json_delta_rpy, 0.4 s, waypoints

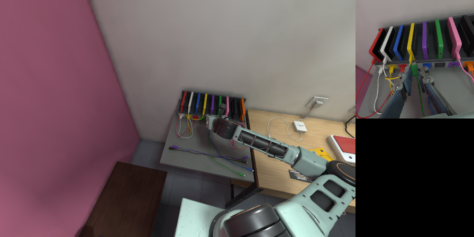R 585 108 148, 75 22 -62, 28 -96 0, 15. Base. Camera -5 154 785, 63 16 -76, 24 -97 0

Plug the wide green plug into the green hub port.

{"arm": {"position": {"x": 22.2, "y": 0.6, "z": -53.2}, "rotation": {"roll": -0.2, "pitch": -0.5, "yaw": -10.5}, "grip": 0.06}}
